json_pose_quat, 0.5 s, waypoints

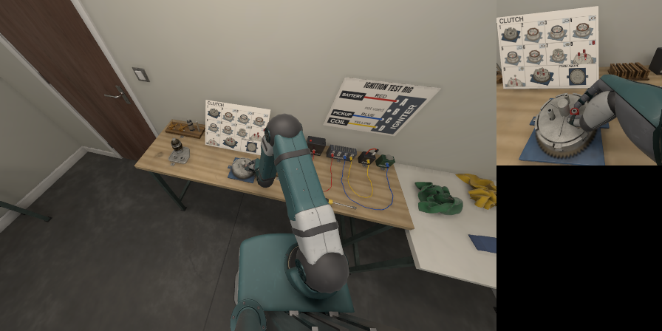R 590 187 72, 33 63 -71, 89 -46 0, 9, tips 15 29 124, 16 62 126, 6 45 63. Base. Head 1 54. Camera 13 174 876, 59 1 -81, 2 -100 0
{"arm": {"position": [0.590, 0.187, 0.072], "rotation": [0.199, -0.790, -0.478, -0.327], "gripper": 0.009, "thumb": [0.015, 0.029, 0.124], "index": [0.016, 0.062, 0.126], "middle": [0.006, 0.045, 0.063]}, "base": [0.000, 0.000, 0.000], "head": [0.017, 0.943]}

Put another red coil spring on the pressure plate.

{"arm": {"position": [0.589, 0.185, 0.076], "rotation": [0.199, -0.789, -0.481, -0.326], "gripper": 0.016, "thumb": [0.015, 0.025, 0.124], "index": [0.015, 0.069, 0.126], "middle": [0.006, 0.044, 0.073]}, "head": [0.015, 0.941]}
